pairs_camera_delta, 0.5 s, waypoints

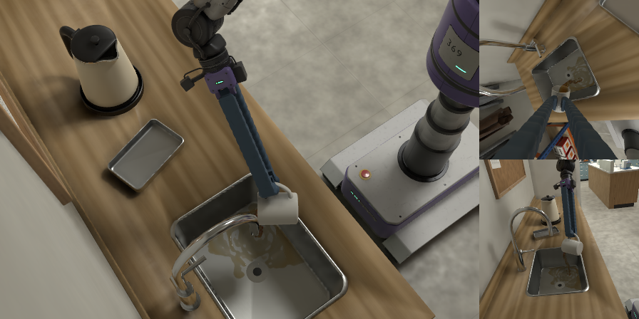R 65 54 1347, 36 82 45, 6 -50 86, 13. Camera 1383, -3 -44 -90

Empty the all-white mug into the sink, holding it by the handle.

position x=-10 y=+4 z=+0 rotation rx=-0.5 ry=+20.4 rz=+5.6 grip=-13
